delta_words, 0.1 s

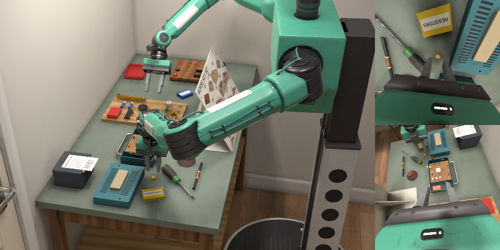R -137 1038 1822, -15 71 -69, -98 0 21, 42. L -125 1190 1511, 0 100 0, -98 0 21, 28. Base. Camera 1245, 0 55 83, 100 0 0

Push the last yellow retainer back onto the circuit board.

R right 0 L left 1 down 9 near 1 B500500500
